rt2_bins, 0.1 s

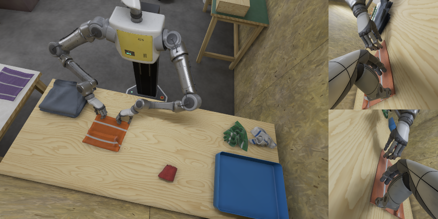R 488 -221 30, 46 -2 -89, 28 95 12, 46, tips 14 20 134, 24 81 135, 6 82 135, -12 83 131. L 508 -26 29, 46 -8 -89, -7 99 -12, 45, tips 14 -20 134, 25 -82 136, 6 -81 135, -11 -83 131. Base. Camera 874 257 1150, -43 0 -90, -17 98 8

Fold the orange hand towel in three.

0 128 128 128 128 128 128 142 128 128 128 128 128 128 128 128 128 128 128 128 128 128 128 128 128 128 142 128 128 128 128 128 128 128 128 128 128 128 128 128 128 128
